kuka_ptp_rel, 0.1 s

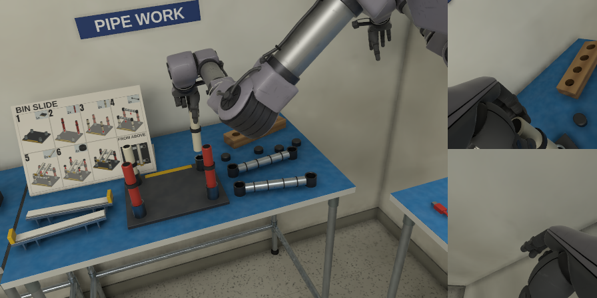R joints 26 0 90 153 85 -159, 606 -245 1098, -6 -19 -98, 86 -50 4, 96, tips 15 -12 123, 26 105 124, 5 106 125, -16 106 122, -40 102 103. L joints 1 44 95 49 -58 -8, 490 492 1057, 0 0 -100, -98 18 0, 20, tips 15 -28 125, 22 -62 126, 5 -64 125, -12 -43 56, -28 -40 51. Torso joints 680. Base. Camera -518 669 1558, 82 -21 -53, -30 -95 -9

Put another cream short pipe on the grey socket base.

R: PTP_REL {A1 -0.05, A2 -0.10, A3 0.01, A4 -0.07, A5 -0.01, A6 0.02}
L: PTP_REL {A1 -0.20, A2 0.00, A3 -0.13, A4 0.03, A5 0.27, A6 -0.14}
L: GRIP(5.1)
